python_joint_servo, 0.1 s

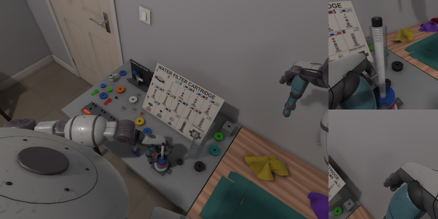R joints 84 66 -22 112 73 -105 30, 616 -438 566, 0 0 -100, 100 0 0, 119, tips 21 -14 152, 30 130 154, 6 130 155. L joints 62 43 -72 124 51 -49 44, 467 -70 91, -30 -36 -88, -76 65 0, 26, tips 24 -26 133, 25 -90 135, 9 -55 79. Torso joints 502. Base. Camera 69 -169 1063, 57 15 -81, 31 -95 4
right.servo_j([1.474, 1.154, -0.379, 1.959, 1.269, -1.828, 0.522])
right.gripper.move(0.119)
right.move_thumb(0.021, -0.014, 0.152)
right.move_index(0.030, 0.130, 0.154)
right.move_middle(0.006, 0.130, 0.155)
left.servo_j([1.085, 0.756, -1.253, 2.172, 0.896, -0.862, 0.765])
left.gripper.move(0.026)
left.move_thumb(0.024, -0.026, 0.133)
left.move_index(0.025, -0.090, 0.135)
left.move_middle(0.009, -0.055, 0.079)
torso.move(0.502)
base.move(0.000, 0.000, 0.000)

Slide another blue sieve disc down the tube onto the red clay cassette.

left.servo_j([1.077, 0.755, -1.256, 2.165, 0.886, -0.855, 0.761])
left.gripper.move(0.011)
left.move_thumb(0.024, -0.030, 0.133)
left.move_index(0.025, -0.086, 0.134)
